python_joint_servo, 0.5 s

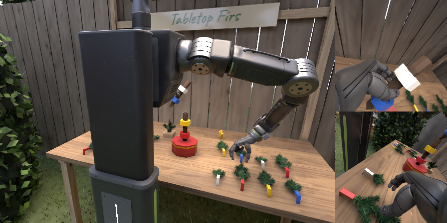R joints 47 79 -98 90 -48 52 78, 269 -376 84, -26 2 -97, 8 100 0, 46, tips 12 10 104, 20 68 106, 6 68 105, -8 34 56, -17 33 50. L joints 56 44 -73 126 35 -51 121, 461 -16 328, -3 -85 -53, -96 -13 26, 20, tips 12 -22 105, 20 -54 105, 5 -54 105, -9 -36 47, -18 -35 43. Torso joints 781. Base. Camera -557 -318 541, 90 33 -29, 34 -94 0
right.servo_j([0.825, 1.373, -1.713, 1.571, -0.844, 0.913, 1.369])
right.gripper.move(0.046)
right.move_thumb(0.012, 0.010, 0.104)
right.move_index(0.020, 0.068, 0.106)
right.move_middle(0.006, 0.068, 0.105)
right.move_ring(-0.008, 0.034, 0.056)
right.move_little(-0.017, 0.033, 0.050)
left.servo_j([0.978, 0.771, -1.282, 2.195, 0.606, -0.881, 2.114])
left.gripper.move(0.020)
left.move_thumb(0.012, -0.022, 0.105)
left.move_index(0.020, -0.054, 0.105)
left.move_middle(0.005, -0.054, 0.105)
left.move_ring(-0.009, -0.036, 0.047)
left.move_little(-0.018, -0.035, 0.043)
torso.move(0.781)
base.move(0.000, 0.000, 0.000)

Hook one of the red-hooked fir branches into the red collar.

right.servo_j([0.756, 1.449, -1.755, 1.550, -0.772, 0.988, 1.302])
right.move_thumb(0.012, 0.010, 0.105)
left.servo_j([0.787, 0.574, -1.243, 2.217, 0.313, -0.840, 2.321])
left.gripper.move(0.005)
left.move_thumb(0.014, -0.032, 0.103)
left.move_index(0.020, -0.050, 0.104)
left.move_middle(0.005, -0.050, 0.104)
left.move_ring(-0.009, -0.037, 0.047)
